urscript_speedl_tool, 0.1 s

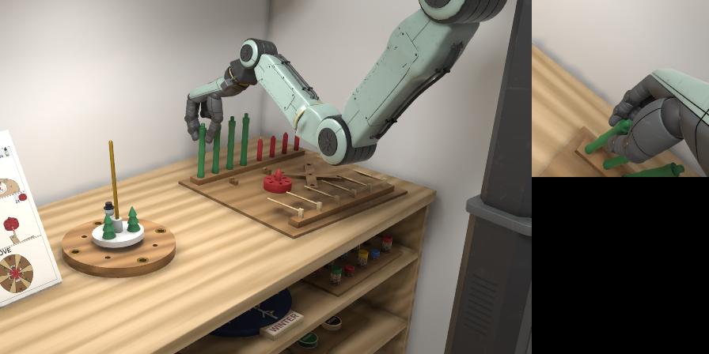R -114 590 1772, -5 100 4, -82 -6 57, 10, tips 20 39 149, 31 71 150, 8 67 150, -13 48 80. Base. Camera 726, 3 36 93, 100 -7 0

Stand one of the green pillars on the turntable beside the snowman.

speedl(in_tool([0.000, 0.000, 0.000, 0.00, 0.00, 0.00]), a=5)
rq_move(255)
set_thumb([0.002, 0.063, -0.023])
set_index([-0.012, -0.032, -0.011])
set_middle([0.000, -0.041, -0.015])
set_ring([0.000, 0.000, 0.000])
set_base([0.000, 0.000, 0.00])
